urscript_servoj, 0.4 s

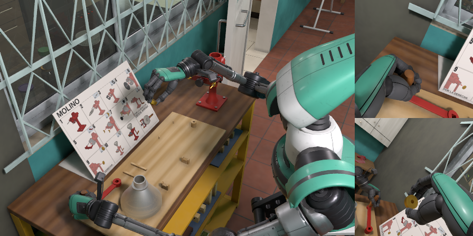R joints 39 59 -7 125 75 -49 6, 520 -172 314, 53 41 -75, 59 46 67, 24, tips 14 26 124, 23 65 125, 6 64 125, -10 43 56, -22 42 51. L joints 62 12 -34 52 66 -45 30, 726 28 61, 3 -80 -60, -100 -8 6, 0, tips 17 -40 123, 24 -50 125, 5 -44 120, -10 -43 56, -22 -42 51. Torso joints 239. Base. Camera 378 823 1024, 5 -79 -62, -100 -6 0
servoj([0.6892, 1.0328, -0.1199, 2.1844, 1.3143, -0.8545, 0.0995]) # right
rq_move(192) # right
set_thumb([0.014, 0.026, 0.124]) # right
set_index([0.023, 0.065, 0.125]) # right
set_middle([0.006, 0.064, 0.125]) # right
set_ring([-0.010, 0.043, 0.056]) # right
set_little([-0.022, 0.042, 0.051]) # right
servoj([1.0747, 0.2124, -0.5903, 0.9006, 1.1587, -0.7894, 0.5254]) # left
rq_move(255) # left
set_thumb([0.017, -0.040, 0.123]) # left
set_index([0.024, -0.050, 0.125]) # left
set_middle([0.005, -0.044, 0.120]) # left
set_ring([-0.010, -0.043, 0.056]) # left
set_little([-0.022, -0.042, 0.051]) # left
set_torso([0.239])
set_base([0.000, 0.000, 0.0000])

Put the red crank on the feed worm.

rq_move(231) # right
set_thumb([0.016, 0.046, 0.119]) # right
set_index([0.022, 0.054, 0.122]) # right
set_middle([0.006, 0.057, 0.122]) # right
set_ring([-0.010, 0.042, 0.056]) # right
set_little([-0.021, 0.041, 0.052]) # right
servoj([1.0813, 0.2088, -0.5901, 0.8895, 1.1611, -0.7959, 0.5266]) # left
rq_move(191) # left
set_thumb([0.015, -0.021, 0.124]) # left
set_index([0.024, -0.068, 0.126]) # left
set_middle([0.006, -0.066, 0.124]) # left
set_ring([-0.010, -0.042, 0.060]) # left
set_little([-0.022, -0.041, 0.054]) # left
set_base([0.000, 0.000, 0.0001])
